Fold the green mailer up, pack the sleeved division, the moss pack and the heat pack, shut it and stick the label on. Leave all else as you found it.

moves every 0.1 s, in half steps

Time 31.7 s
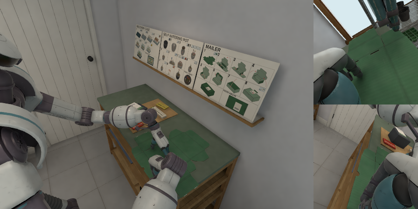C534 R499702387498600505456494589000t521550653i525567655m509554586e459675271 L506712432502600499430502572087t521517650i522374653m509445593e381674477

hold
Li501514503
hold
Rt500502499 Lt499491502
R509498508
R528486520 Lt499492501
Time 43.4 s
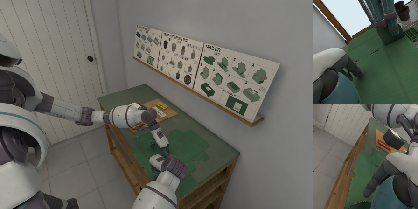C534 R500702388497600509458491590015t522532654i523581655m509554593e457677272 L505712432501600500430501572086t521516650i522374654m509445593e381674477

R502508497t499505500i500495500
R502504501497498501500t499505500i500495500
R503504502t500505500i501495500
Rt500506500i500495500
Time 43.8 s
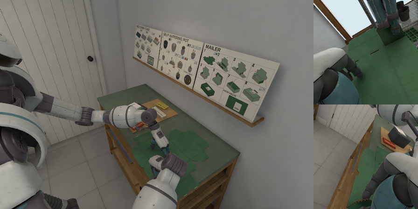C534 R500702388498600505456494590006t521538654i524575655m509554593e459676272 L505712432501600500430501572086t521516650i522374654m509445593e381674477

Rt500506500i500495500
Rt500506500i500495500
Rt500506500i501494500
Rt500506500i501494500
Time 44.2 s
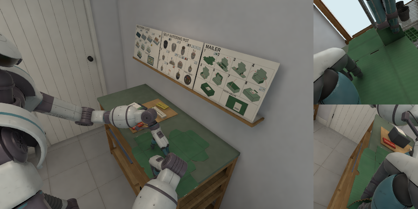C534 R500703388498600505456494590000t521545654i524569655m509554593e459676272 L505712432501600500430501572086t521516650i522374654m509445593e381674477

Rt500506500
Rt500504498i500495498m500500499
Rt501508497i501491497m500500497
Rt501514494i502488495m500499496
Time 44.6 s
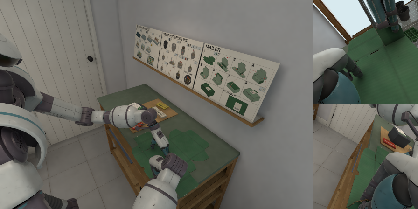C534 R500702388498600505456494590000t521546654i525564655m509554592e459676272 L505712432501600500430501572086t521516650i522374654m509445593e381674477

Rt502516494i502490496m500500496
Rm500500496
Rt502515495i502492496m500500496
Rm500500496
